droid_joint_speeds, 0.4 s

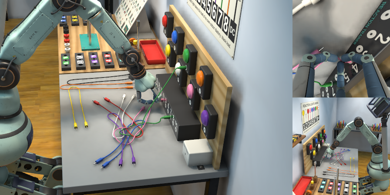R joints -2 23 109 -10 8 11, 568 17 34, 48 0 -88, 88 0 48, 10, tips 0 -18 133, 11 3 136, -9 3 133. Torso joints 105. Base. Camera 202 -1495 988, 18 84 -52, 98 -19 4

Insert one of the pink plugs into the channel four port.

[0.00, -0.01, -0.01, 0.03, 0.01, -0.03, 0.89, 0.000, 0.004, -0.002, -0.007, -0.007, -0.002, 0.003, 0.000, 0.002, 0.000, 0.000, 0.000, 0.000]
